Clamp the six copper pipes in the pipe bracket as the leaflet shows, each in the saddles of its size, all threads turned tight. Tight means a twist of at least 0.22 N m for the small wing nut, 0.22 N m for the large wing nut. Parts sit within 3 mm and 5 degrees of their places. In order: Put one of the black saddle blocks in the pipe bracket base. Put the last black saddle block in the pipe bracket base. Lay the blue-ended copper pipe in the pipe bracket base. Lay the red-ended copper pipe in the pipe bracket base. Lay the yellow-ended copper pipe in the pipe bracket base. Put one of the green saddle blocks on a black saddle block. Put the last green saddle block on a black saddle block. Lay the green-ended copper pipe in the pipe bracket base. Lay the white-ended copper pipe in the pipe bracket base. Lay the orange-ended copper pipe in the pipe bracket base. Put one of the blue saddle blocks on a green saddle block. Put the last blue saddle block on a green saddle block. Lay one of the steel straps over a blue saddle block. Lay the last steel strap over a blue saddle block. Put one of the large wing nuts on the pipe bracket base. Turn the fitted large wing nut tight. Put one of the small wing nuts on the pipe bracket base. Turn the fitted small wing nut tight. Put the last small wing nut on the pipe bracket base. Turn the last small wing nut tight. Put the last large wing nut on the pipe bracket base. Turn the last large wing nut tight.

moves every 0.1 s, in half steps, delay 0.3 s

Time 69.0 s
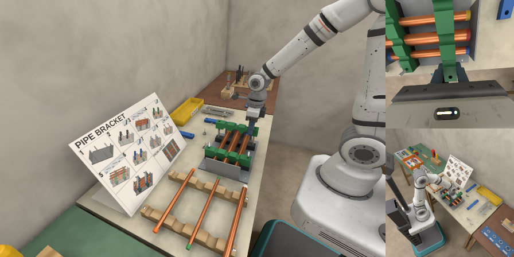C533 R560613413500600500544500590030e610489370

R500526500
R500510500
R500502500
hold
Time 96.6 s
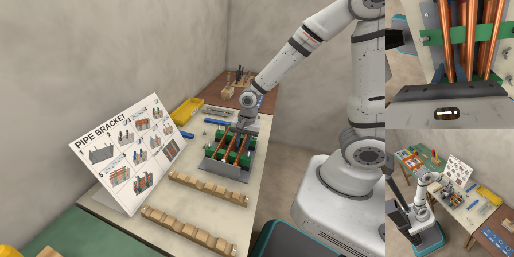C533 R549622399500600500410500544027e600491370

R497456501500502500500
R485430511500512500500
R463424526500524500506
R434444546500542500500
R413474559498554499509
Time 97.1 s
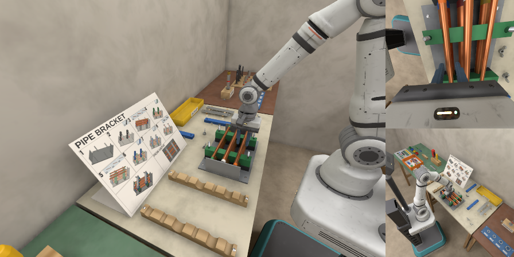C533 R548617399500600500411500545027e603490368

R401496568498562499500
R398500570500562500504
R400498569502562501500
R400500569502562501503
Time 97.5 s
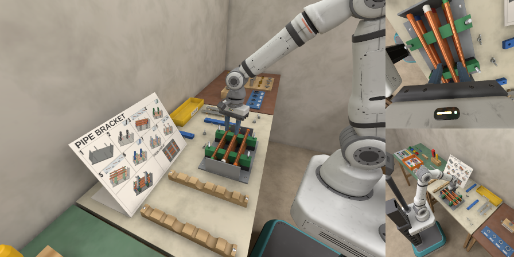C533 R534607409500600499428501569036e600491370

R400504569500562500500
R400508569500562500500
R402520566501562503500
R405536563501560503500
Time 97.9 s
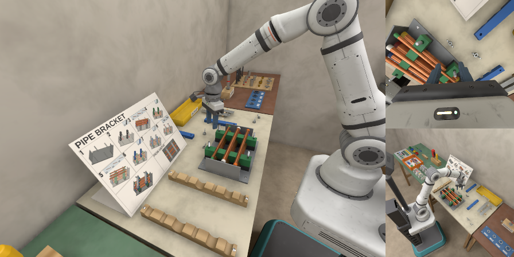C533 R517607421500600500459500591043e585499380

R413556559501558503500
R421570556502554501503
R430576549502548501500
R438572541501542503500
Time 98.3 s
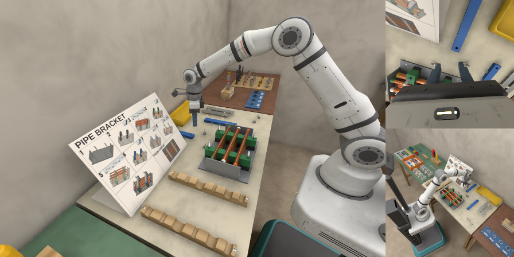C533 R495612436500600499505501600043e569513390

R452556532501532503500
R469538522499522502500
R485518511500512500500
hold
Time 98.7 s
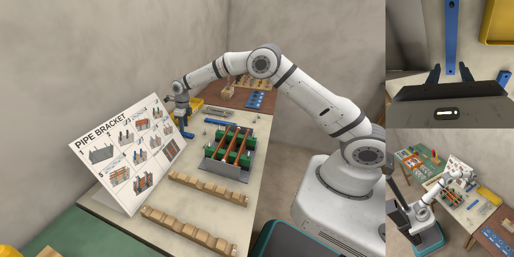C533 R481627445500600500537500593046e556531399

R500500500502500501500
hold
R501498498
hold
